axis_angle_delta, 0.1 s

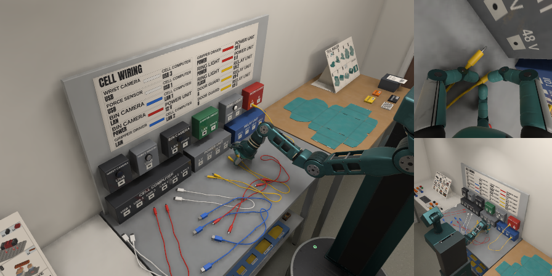R 145 -640 8, -13 -54 -83, -94 -20 27, 20, tips 0 -18 136, 16 9 136, -16 9 137. Base. Camera 1056 6 976, -58 -55 -61, -69 72 1

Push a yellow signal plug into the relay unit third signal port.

position: 0.0 0.0 -0.5; rotation: 0.70 0.67 -0.25 0.3; gripper: 2.1; thumb: 0.0 -0.1 0.1; index: 0.0 0.0 0.0; middle: 0.0 0.0 0.0
base: 0.0 0.0 0.0
